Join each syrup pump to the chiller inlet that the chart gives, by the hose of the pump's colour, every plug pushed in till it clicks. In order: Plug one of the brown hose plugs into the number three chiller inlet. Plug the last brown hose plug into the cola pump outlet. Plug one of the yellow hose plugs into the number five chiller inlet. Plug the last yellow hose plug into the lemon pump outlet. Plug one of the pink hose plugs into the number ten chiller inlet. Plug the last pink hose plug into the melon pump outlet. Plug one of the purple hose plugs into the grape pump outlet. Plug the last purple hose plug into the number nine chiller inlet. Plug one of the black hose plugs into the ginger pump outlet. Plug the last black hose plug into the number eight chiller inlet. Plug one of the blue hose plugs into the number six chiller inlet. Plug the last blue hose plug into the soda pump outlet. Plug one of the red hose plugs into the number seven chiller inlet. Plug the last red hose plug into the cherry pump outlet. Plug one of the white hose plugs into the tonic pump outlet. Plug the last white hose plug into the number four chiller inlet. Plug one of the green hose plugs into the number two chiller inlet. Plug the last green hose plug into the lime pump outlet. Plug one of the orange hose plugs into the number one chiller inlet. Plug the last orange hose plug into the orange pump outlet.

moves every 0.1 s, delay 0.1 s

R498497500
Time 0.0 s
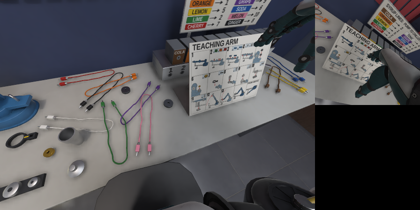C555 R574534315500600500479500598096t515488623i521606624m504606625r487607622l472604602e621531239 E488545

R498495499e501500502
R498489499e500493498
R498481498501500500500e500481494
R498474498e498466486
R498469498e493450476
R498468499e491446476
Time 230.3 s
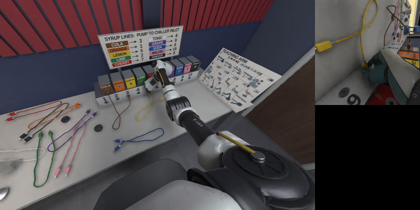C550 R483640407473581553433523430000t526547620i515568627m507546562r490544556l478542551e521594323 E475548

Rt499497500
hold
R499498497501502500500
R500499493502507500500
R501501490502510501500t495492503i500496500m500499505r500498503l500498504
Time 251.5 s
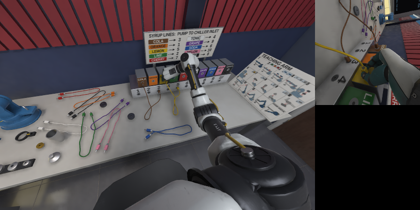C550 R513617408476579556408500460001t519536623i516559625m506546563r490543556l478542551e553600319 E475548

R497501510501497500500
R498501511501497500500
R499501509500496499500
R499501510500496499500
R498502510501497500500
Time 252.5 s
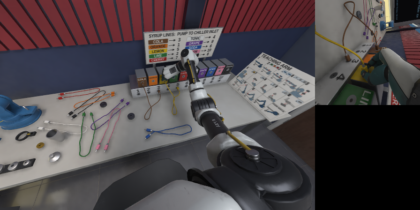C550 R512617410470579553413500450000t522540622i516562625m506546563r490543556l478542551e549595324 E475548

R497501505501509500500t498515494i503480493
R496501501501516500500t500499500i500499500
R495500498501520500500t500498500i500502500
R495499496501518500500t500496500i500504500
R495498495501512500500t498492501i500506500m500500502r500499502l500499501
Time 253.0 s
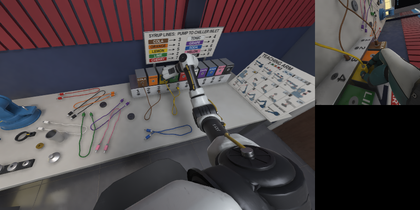C550 R512617409481579558405501468003t522536623i516563625m506546563r490543556l478542551e552601318 E475548

R497497496t495490501i499508500m500498506r500497503l501498505
R499491494500502501500t494491502i499507500m500499504r500498506l500499503
R502485490t496495501m500499507r500499504l501498503
R503478486t498499500i500499500m500500506l501498503
R501474483499500500500i500497500m500500502r500500502
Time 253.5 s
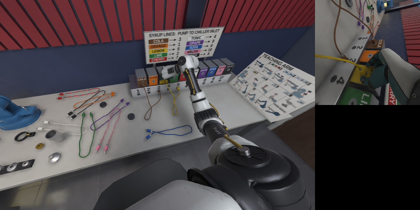C550 R512615406485579560403500476018t516525624i515572625m506544569r490540561l478540555e555604314 E475548

R488473480493505505500t499500500m500500502r500500502
R472476479486510510500i500498500r500500502l500500502
R456483481482512514500r500500502
R447488484481512515500m500500502r500500502
R443492484480511516500r500500502l500501501
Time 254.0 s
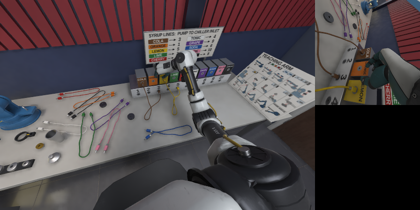C550 R500604397480586546402483490016t515525624i515569625m507543573r490540565l478538559e552605314 E475548

R444492484480510515500
R451493485481508513500
R460494487484507510500
R476496491491504506500
R490497495497502503500
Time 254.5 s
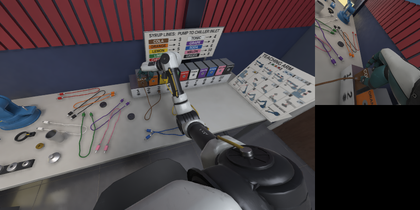C550 R476601389466592522408463514016t515525624i515569625m507543574r490540566l478539560e534608314 E475548

hold
hold
hold
R499498499 B499499503
B495496511
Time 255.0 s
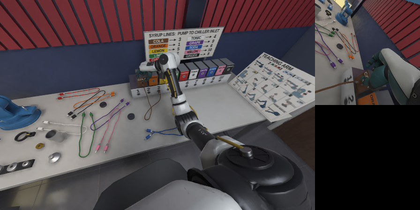C550 R475601389465591521409461515016t515525624i515569625m507543574r490540566l478539560e532609313 E475548

B489490524
B482484537
B477479549
B472474559
B469470567
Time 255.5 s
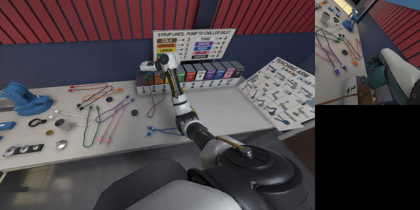C550 R476601389465591521409461515016t515525624i515569625m507543574r490540566l478539560e534609313 E475548

B466468574
B464465580
B464464581
B464464580
B465465579
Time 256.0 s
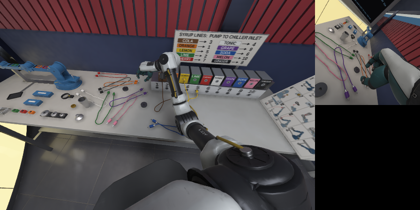C550 R475601389465591521409461515016t515525624i515569625m507543574r490540566l478539560e533608314 E475548

B466467575
B469471568
B473475559
B478479549
B483484536
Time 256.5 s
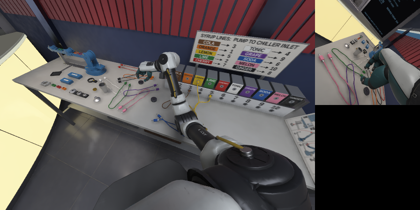C550 R474601389465591521409461515016t515525624i515569625m507543574r490540566l478539560e531608314 E475548

B489490524
B495495512
hold
hold
hold
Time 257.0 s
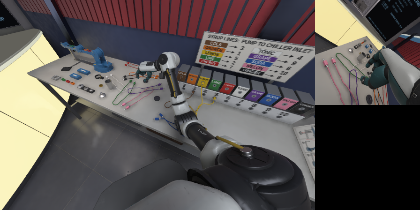C550 R474601389465591521409462515016t515525624i515569625m507543574r490540566l478539560e532608313 E475548

hold
hold
hold
hold
hold
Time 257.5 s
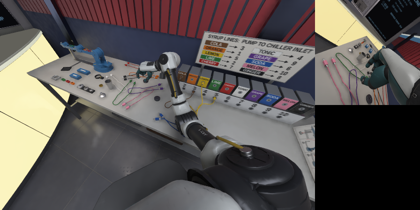C550 R475601389465591521409461515016t515525624i515569625m507543574r490540566l478539560e532609313 E475548

hold
hold
R489508496493503502500
R478519494484507503500
R464532491475511504500
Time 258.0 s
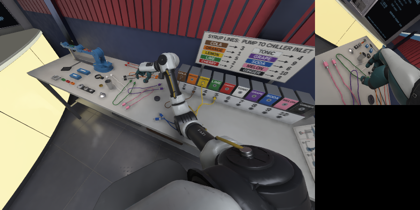C550 R472603388464592516410461519016t515525624i515569625m507543574r490540566l478539560e531609313 E475548

R456538488470513504500
R452544484466515504500
R453545483466516502500
R457546482469517499500
R461546482473517497500
